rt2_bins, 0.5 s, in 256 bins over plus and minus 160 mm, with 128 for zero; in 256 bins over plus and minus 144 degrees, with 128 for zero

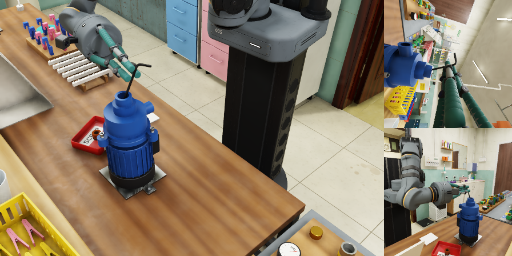R 590 75 283, 27 96 0, -80 23 55, 10. Base. Camera 1048 639 732, -58 -50 -64, -66 75 1

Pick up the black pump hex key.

0 132 127 119 128 128 128 255 128 128 128
